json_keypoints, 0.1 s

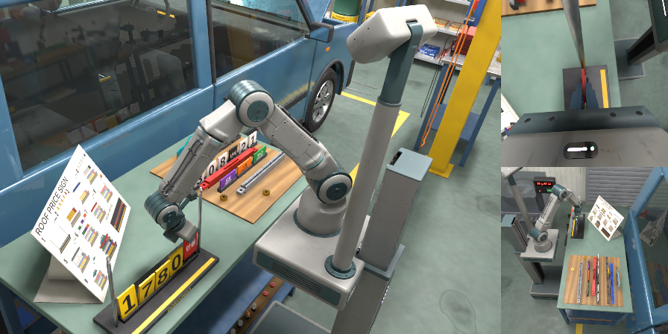R 353 296 961, 0 -50 -87, -100 1 0, 5. Base. Camera -256 1067 1905, 40 -72 -56, -84 -53 9
{"arm": {"points": [353.9, 356.6, 1065.0, 366.0, 296.3, 961.2, 340.7, 296.6, 961.2]}, "base": [0.0, 0.0, 0.000]}

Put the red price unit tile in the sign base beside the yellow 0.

{"arm": {"points": [353.7, 360.9, 1060.9, 366.4, 300.5, 957.1, 339.9, 300.8, 957.0]}}
